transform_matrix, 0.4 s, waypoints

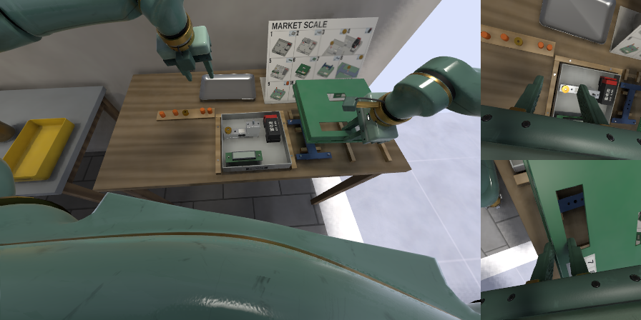R 459 -250 178, 25 5 -97, 94 21 26, 22. L 518 204 266, 35 -3 -94, 22 -97 11, 54. Base. Camera 123 11 567, 44 8 -90, 19 -98 0
right matrix: -0.212 0.944 0.252 0.459 0.977 0.205 0.051 -0.250 -0.004 0.257 -0.966 0.178; gripper: 0.022
left matrix: 0.911 0.218 0.350 0.518 0.243 -0.970 -0.027 0.204 0.334 0.110 -0.936 0.266; gripper: 0.054
base: 0.000 0.000 0.000

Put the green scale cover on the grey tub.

right matrix: -0.240 0.933 0.266 0.412 0.971 0.232 0.065 -0.091 -0.001 0.274 -0.962 0.177; gripper: 0.000
left matrix: 0.911 0.218 0.351 0.518 0.243 -0.970 -0.028 0.204 0.334 0.111 -0.936 0.266
